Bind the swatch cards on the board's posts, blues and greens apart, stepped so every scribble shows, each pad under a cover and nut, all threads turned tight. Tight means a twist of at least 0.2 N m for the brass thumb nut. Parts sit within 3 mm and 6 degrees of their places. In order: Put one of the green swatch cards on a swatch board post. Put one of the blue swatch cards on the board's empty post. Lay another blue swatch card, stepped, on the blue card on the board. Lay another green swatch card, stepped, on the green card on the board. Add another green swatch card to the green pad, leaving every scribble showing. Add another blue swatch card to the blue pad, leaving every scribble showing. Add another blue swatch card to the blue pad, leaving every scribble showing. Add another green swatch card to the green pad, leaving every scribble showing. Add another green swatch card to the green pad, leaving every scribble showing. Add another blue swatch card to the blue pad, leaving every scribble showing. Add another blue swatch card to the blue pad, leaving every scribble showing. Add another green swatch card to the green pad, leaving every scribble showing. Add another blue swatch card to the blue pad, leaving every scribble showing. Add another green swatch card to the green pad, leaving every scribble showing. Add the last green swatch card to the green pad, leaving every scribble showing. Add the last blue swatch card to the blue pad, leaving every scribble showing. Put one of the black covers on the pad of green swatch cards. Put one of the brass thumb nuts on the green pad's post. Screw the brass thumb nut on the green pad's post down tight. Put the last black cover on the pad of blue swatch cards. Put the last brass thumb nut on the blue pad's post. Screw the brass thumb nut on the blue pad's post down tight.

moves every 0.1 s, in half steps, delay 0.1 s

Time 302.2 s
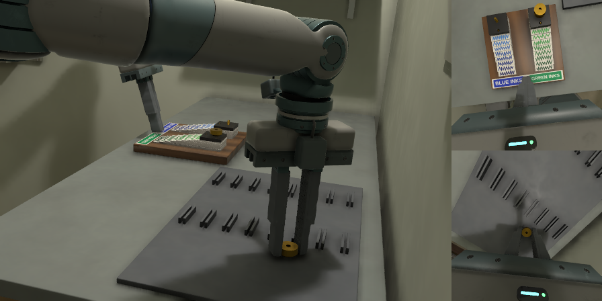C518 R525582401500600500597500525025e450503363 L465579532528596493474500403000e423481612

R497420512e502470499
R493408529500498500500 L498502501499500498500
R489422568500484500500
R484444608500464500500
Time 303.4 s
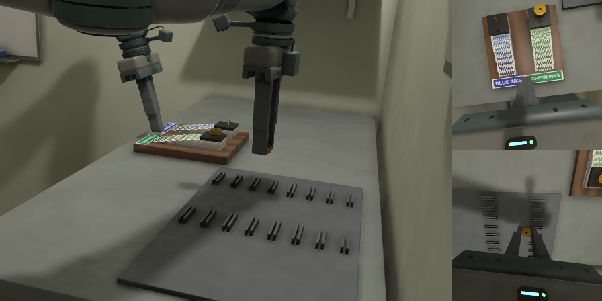C518 R518563456500600500531500595025e467498384 L465579532529596493474500403000e423481612

R476494657500404500500
R476494657500402500500
R478494657500402500500
R478494657502402499500
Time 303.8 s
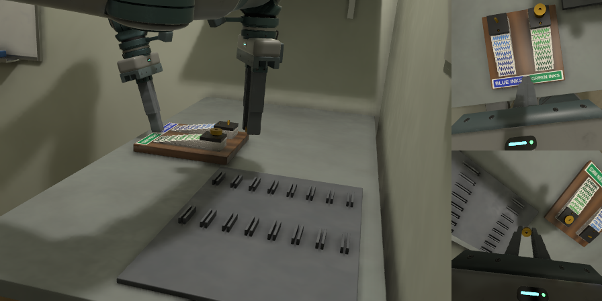C518 R515562484500600499472500596025e476498405 L465579532529596493474500403000e423481612

R478494657502404499500
R478496657502406499500
R478496657502420499500
R476496653502438499500
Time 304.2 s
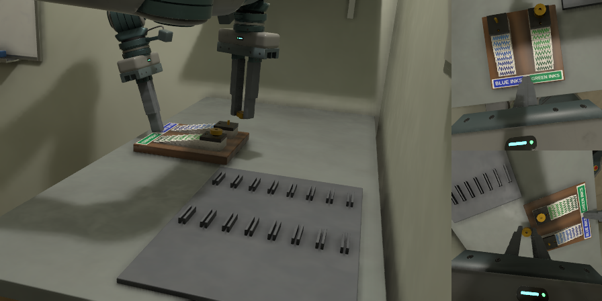C518 R511562512499600500423500564025e481498429 L465579532529595493474500403000e423481611

R478502637501462497500
R482510613
R489522573
R494530536
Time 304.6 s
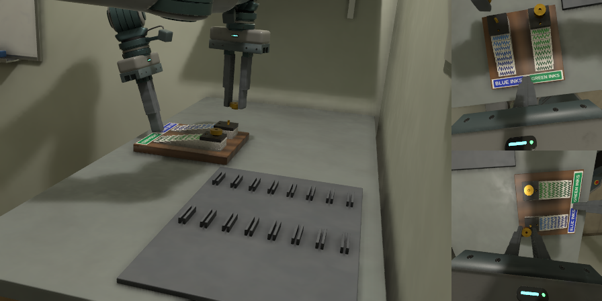C518 R508563535500600500411500546025e481497452 L465579532529595492474500403000e423481611

R498524510
R498512501
hold
hold
